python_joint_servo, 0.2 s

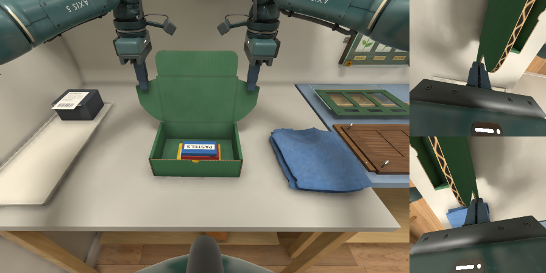R joints 110 17 -102 57 -70 94 -50, 580 -123 199, 1 2 -100, 100 -1 1, 3. L joints 105 21 -92 57 -80 101 -54, 585 164 200, -1 0 -100, -100 1 1, 3. Torso joints 279. Base. Head 0 42. Camera 113 0 434, 74 0 -67, 0 -100 0
right.servo_j([1.919, 0.293, -1.785, 0.997, -1.224, 1.647, -0.880])
right.gripper.move(0.003)
left.servo_j([1.830, 0.369, -1.606, 0.989, -1.397, 1.759, -0.945])
left.gripper.move(0.003)
torso.move(0.279)
base.move(0.000, 0.000, 0.000)
head.move(0.001, 0.734)

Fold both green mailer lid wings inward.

right.gripper.move(0.004)
left.servo_j([1.830, 0.365, -1.606, 0.982, -1.397, 1.759, -0.941])
left.gripper.move(0.000)
